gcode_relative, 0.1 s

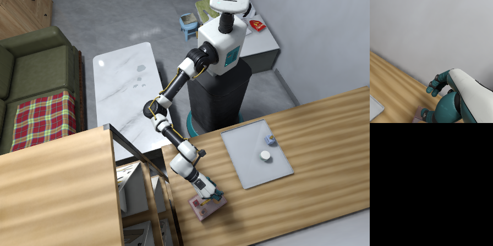R 551 -476 216, 33 36 -87, 94 -8 32, 32, tips 15 23 124, 23 70 125, 6 70 125, -10 40 66, -21 39 60. Base. Camera 599 -577 1141, -40 17 -90, 58 81 -10

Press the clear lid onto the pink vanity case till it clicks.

M2
